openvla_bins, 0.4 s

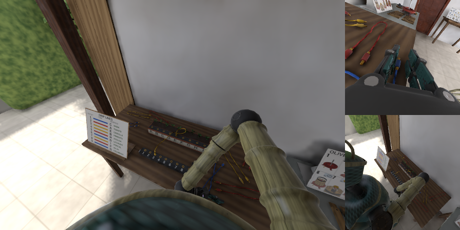R 262 510 651, 90 43 5, -27 64 -72, 26. Base. Head 23 42. Camera 859, 0 -75 -66

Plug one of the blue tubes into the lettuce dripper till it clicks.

132 140 137 128 129 129 59 128 128 128 128 128
